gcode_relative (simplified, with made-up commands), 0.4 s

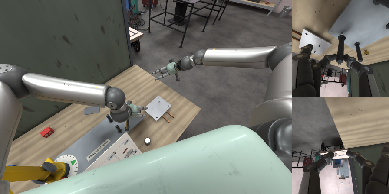R 678 -331 141, 63 24 -74, -34 94 2, 31, tips 0 -26 145, 23 102 129, 0 24 147, -23 102 129. L 429 -31 117, 43 -23 -87, 42 91 -3, 13, tips 0 16 145, 23 -77 146, 0 -15 146, -23 -77 146. Base. Camera 124 -22 702, 54 -16 -83, -28 -96 0

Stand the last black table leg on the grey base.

T1 G91 G1 X0.0 Y0.0 Z0.0 A0.0 B0.0 C0.0 S31.9
T2 G91 G1 X0.2 Y-0.1 Z-13.4 A0.0 B0.0 C0.0 S0.0
